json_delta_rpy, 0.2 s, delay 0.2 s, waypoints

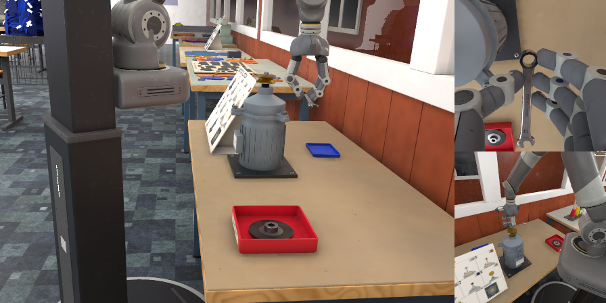R 560 -95 261, 6 2 -100, 81 -58 4, 7, tips 0 -19 176, 30 14 178, 0 12 177, -30 12 178. Base. Camera -400 -1036 488, 55 78 -31, 82 -57 4

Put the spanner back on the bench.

{"arm": {"position": {"x": -25.9, "y": -36.8, "z": -28.1}, "rotation": {"roll": 0.7, "pitch": 0.2, "yaw": 0.5}, "grip": 0.00, "thumb": {"thumb_x": 0.0, "thumb_y": 17.6, "thumb_z": -7.9}, "index": {"index_x": 0.0, "index_y": -9.6, "index_z": -3.3}, "middle": {"middle_x": 0.0, "middle_y": -6.6, "middle_z": -2.6}, "ring": {"ring_x": 0.0, "ring_y": -10.3, "ring_z": -4.2}}, "base": {"forward": 0.1, "left": 0.0, "turn_left": 0.0}}
